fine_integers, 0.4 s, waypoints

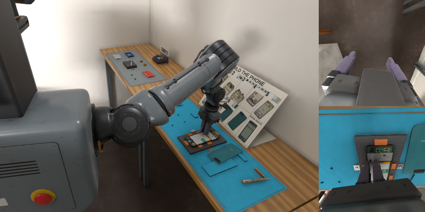R 392 -627 855, -6 12 -99, -91 -41 0, 13. L 463 -23 776, 0 0 -100, 0 -100 0, 94. Base. Camera -428 -226 1572, 82 -17 -55, -19 -98 3
39205,-62747,85484,-25770,16616,1737,1258,46269,-2264,77570,31413,-2,-5,9400,0,0,0

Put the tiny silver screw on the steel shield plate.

39317,-62647,86131,-25746,16603,1722,1261,46317,-2218,77595,31415,-8,6,9400,16,7,-1
